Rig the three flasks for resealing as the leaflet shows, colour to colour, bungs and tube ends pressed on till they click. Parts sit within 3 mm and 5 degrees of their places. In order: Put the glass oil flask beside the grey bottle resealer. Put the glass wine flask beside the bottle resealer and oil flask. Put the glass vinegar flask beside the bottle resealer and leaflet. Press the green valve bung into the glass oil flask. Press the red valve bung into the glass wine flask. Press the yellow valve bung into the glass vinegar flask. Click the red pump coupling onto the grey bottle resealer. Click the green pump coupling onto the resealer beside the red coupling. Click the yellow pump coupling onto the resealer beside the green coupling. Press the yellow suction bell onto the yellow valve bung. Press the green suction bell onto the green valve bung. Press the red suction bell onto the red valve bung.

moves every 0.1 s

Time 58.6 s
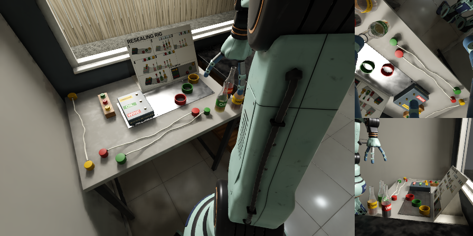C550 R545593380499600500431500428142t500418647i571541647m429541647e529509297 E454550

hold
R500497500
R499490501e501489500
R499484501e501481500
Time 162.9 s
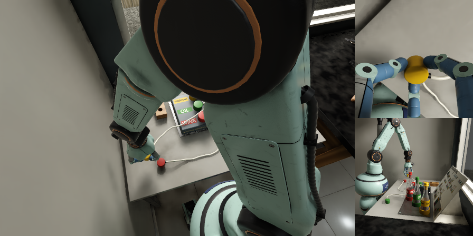C559 R469652304499600500576501565028t500481646i521512646m480512646e511515283 E483559

R522457525500481499500t500513494i484491492m517490491
R523460527500481499500t500514493i483490491
R524461529500481499500
R524461529501481499500m518490491
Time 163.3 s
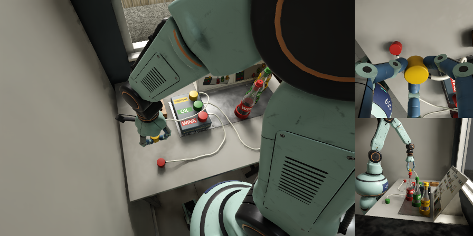C559 R479634315499600499554501584027t500482646i520512646m480512646e527508278 E483559

R524461529501481499500
R525461529500481499500
R525461529500481499500
R525462529500481499500
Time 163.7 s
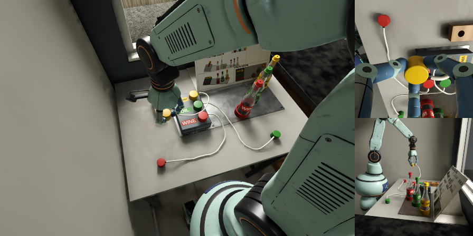C559 R489619326499600500531501595027t500482646i521512646m480512646e537505272 E483559

R527463530500481498500
R528465530501481498500
R531467531501481499500
R533470531500481499500
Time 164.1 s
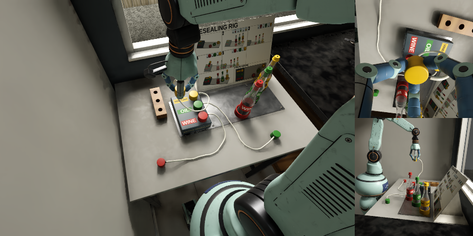C559 R502601340499600500499500600027t500482646i521512646m480512646e542504270 E483559

R535473532500481499500
R537476532500481499500
R540481531500481499500
R542486531500481499500
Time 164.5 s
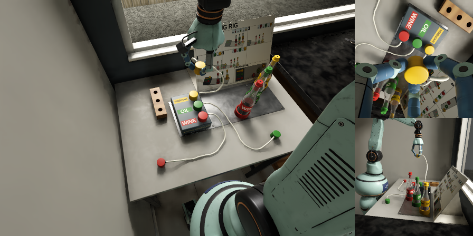C559 R516591352499600499474500596027t500482646i521512646m480512646e543505273 E483559

R543491531501481499500
R545495531501481499500
R546501530500481499500
R548506529500481499500
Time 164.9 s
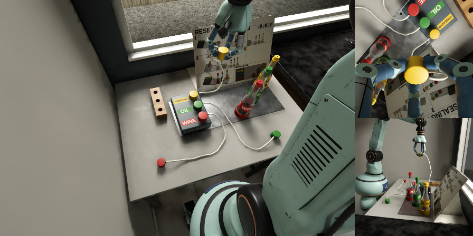C559 R535587365499600500447500585027t500482646i521512646m480512646e544507282 E483559

R547510528501481499500
R547512527501481499500
R547514526500481499500
R546515525500481499500t500513494i483491491m518489490
